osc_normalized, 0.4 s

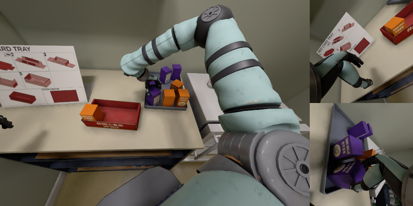R 489 -269 107, -31 -7 -95, 21 -98 0, 53, tips 13 6 104, 18 72 105, 4 72 106. L 477 290 162, 0 0 -100, -94 35 0, 49, tips 13 -9 104, 17 -71 105, 3 -70 105. Base. Head -30 43. Camera 136 -41 503, 53 -37 -76, -50 -86 7

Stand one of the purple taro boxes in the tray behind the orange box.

[0.005, -0.003, 0.211, 0.000, 0.000, 0.000, 0.08, 0.005, 0.032, 0.001, 0.000, -0.019, 0.000, 0.000, -0.020, -0.001, 0.003, -0.001, -0.001, 0.000, 0.000, 0.000, -0.22, 0.000, 0.000, 0.000, 0.000, 0.000, 0.000, 0.000, 0.000, 0.000, 0.000, 0.000, 0.000, 0.000, 0.000]
